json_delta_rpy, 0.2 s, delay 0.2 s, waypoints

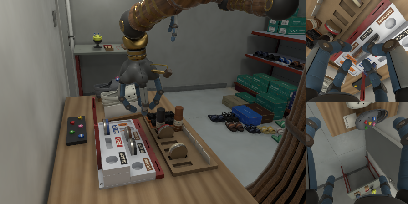R 591 -475 415, 37 -17 -91, 67 -63 39, 195, tips 0 -110 179, 109 0 179, 0 109 179, -109 0 179. L 662 58 197, -10 -10 -99, -22 97 -8, 42, tips 0 31 179, 31 0 178, 0 -31 178, -31 0 179. Camera 646 774 531, -3 -91 -40, -100 2 3

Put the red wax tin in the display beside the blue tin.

{"right": {"position": {"x": 0.3, "y": 0.0, "z": 0.0}, "thumb": {"thumb_x": 0.0, "thumb_y": 0.1, "thumb_z": 0.0}, "index": {"index_x": -0.1, "index_y": 0.0, "index_z": 0.0}, "middle": {"middle_x": 0.0, "middle_y": -0.1, "middle_z": 0.0}}, "left": {"position": {"x": -32.9, "y": -31.7, "z": -28.8}, "rotation": {"roll": 3.3, "pitch": 4.5, "yaw": 16.1}, "grip": 0.22, "thumb": {"thumb_x": 0.0, "thumb_y": -0.3, "thumb_z": 0.0}, "index": {"index_x": -0.1, "index_y": -0.2, "index_z": -0.1}, "middle": {"middle_x": 0.0, "middle_y": -0.1, "middle_z": 0.0}, "ring": {"ring_x": 1.1, "ring_y": 1.3, "ring_z": -0.4}}}
